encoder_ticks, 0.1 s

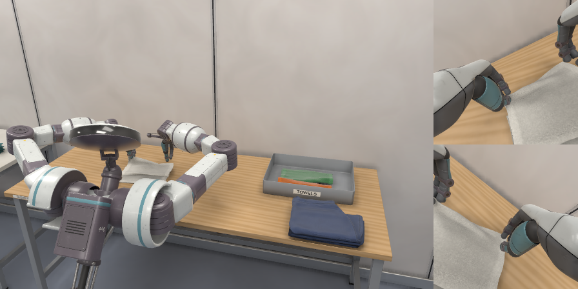R joints 131 18 -92 81 64 -64 58, 912 110 870, 1 7 -100, 97 22 2, 9, tips 21 43 153, 30 73 155, 6 73 154. L joints -33 123 67 100 67 -56 62, 870 321 878, 6 -7 -100, -99 -15 -5, 1, tips 23 -49 152, 30 -70 154, 6 -70 154. Torso joints 253. Base. Camera -904 -743 1799, 88 27 -40, 28 -96 -2
3538,2258,1003,2975,2774,1322,2713,9,21,43,153,30,73,155,6,73,154,1675,3447,2814,3186,2809,1417,2758,1,23,-49,152,30,-70,154,6,-70,154,253,0,0,2048

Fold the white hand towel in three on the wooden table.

3532,2259,1005,2970,2775,1338,2694,14,21,41,153,30,75,155,6,74,154,1675,3449,2813,3185,2806,1414,2765,0,23,-58,149,30,-62,151,6,-66,152,253,0,0,2048
